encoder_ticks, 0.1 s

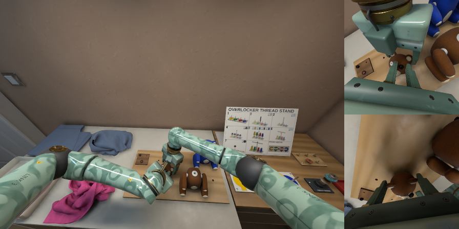R joints 60 3 -75 64 96 -97 -46, 453 35 64, -16 18 -97, -74 -67 0, 77. L joints 66 27 -108 117 37 -90 -91, 414 47 93, 62 -17 -76, -61 -72 -34, 22. Torso joints 368. Base. Camera 142 4 657, 79 4 -62, 5 -100 0
2729,2082,1197,2772,3139,939,1521,77,2801,2354,819,3375,2464,1022,1014,22,368,0,0,2048

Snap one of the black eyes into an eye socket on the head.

2729,2083,1197,2773,3139,939,1521,77,2803,2355,820,3381,2469,1016,1015,27,368,0,0,2048
